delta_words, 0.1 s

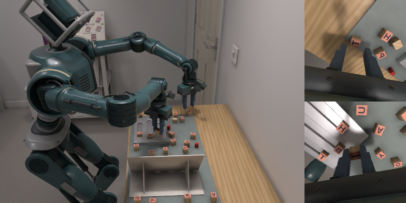R 9 668 976, 0 100 0, 86 0 -51, 21. L 165 682 1205, 0 100 0, -87 1 -50, 36. Base. Camera 751, -1 48 88, 100 3 0

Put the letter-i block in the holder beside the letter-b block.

R left 23 down 4 away 24 ccw 20 close 21 L right 0 B500500500
